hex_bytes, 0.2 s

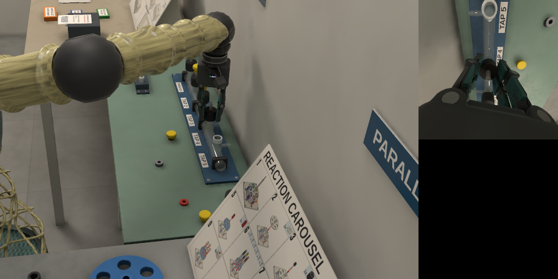R 55 782 1241, 0 100 0, -100 0 7, 31. Camera 881, 4 58 82, 100 -7 0

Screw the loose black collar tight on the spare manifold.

8058018007EA7F53BC97E
